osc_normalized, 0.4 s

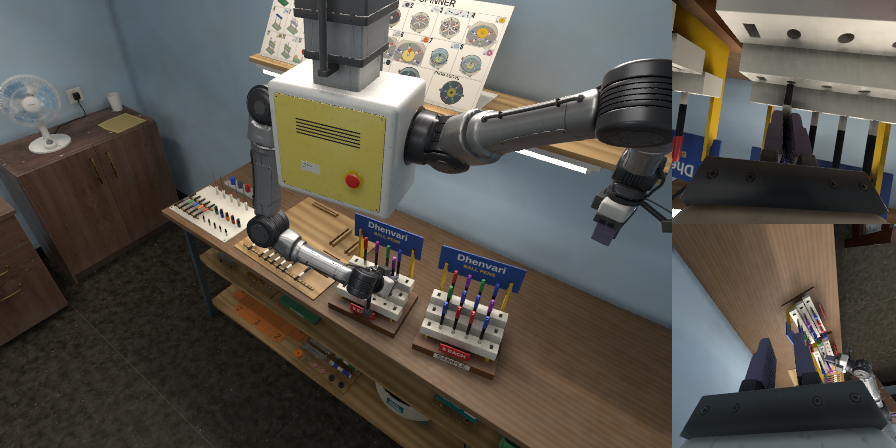R 130 -591 533, 0 0 -100, -94 33 0, 24. L 111 -105 160, 79 -22 -57, 27 96 0, 8. Base. Camera -807 -414 1171, 68 37 -63, 48 -88 -1

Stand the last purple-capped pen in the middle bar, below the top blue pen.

[0.000, 0.000, 0.000, 0.000, 0.000, 0.000, 0.48, -0.001, -0.001, -0.136, 0.000, 0.000, 0.000, 0.88, 0.000, 0.000, 0.000]
